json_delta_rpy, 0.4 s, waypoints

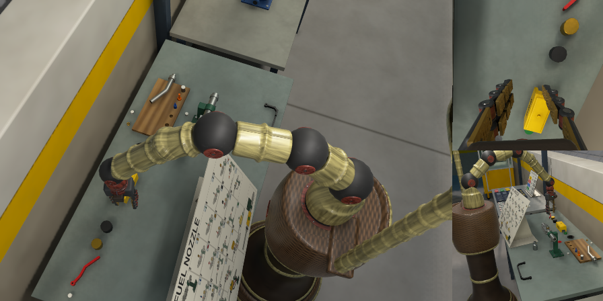R 716 104 155, 0 -1 -100, 97 25 -1, 52. Base. Camera 374 526 1556, 2 -46 -89, -97 -23 9

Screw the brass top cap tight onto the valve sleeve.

{"arm": {"position": {"x": 72.2, "y": 135.3, "z": -62.9}, "rotation": {"roll": 0.5, "pitch": -0.4, "yaw": 4.6}}, "base": {"forward": 0.0, "left": 0.2, "turn_left": 0.0}}
